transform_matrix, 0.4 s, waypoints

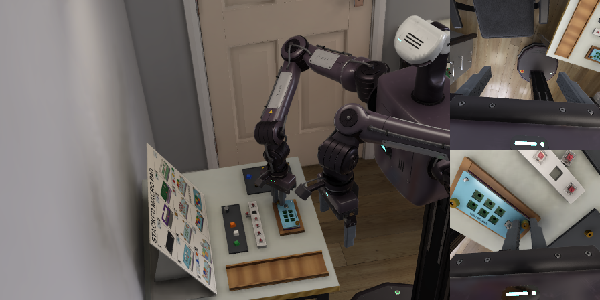R 348 -309 38, 0 0 -100, 54 -84 0, 16. L 402 192 443, 0 0 -100, 0 -100 0, 110. Base. Camera 877 1077 1532, -20 -74 -65, -94 33 -9
right matrix: 0.841 0.541 0.002 0.348 0.541 -0.841 0.002 -0.309 0.003 0.000 -1.000 0.038; gripper: 0.016
left matrix: 1.000 0.000 0.000 0.402 0.000 -1.000 0.001 0.192 0.000 -0.001 -1.000 0.443; gripper: 0.110
base: 0.000 0.000 0.000

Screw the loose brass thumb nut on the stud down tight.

right matrix: 0.838 0.545 -0.002 0.341 0.545 -0.838 0.001 -0.307 -0.002 -0.002 -1.000 0.038
left matrix: 1.000 0.000 0.000 0.402 0.000 -1.000 0.000 0.192 0.000 0.000 -1.000 0.443
